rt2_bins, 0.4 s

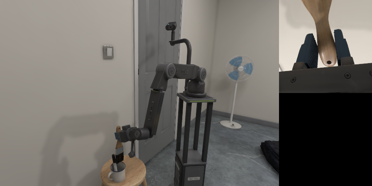R 492 155 731, 59 -71 -38, 77 63 3, 30. Camera 444 931 1148, -8 -97 -22, -100 8 0

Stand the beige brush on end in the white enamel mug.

0 123 145 121 110 121 145 255
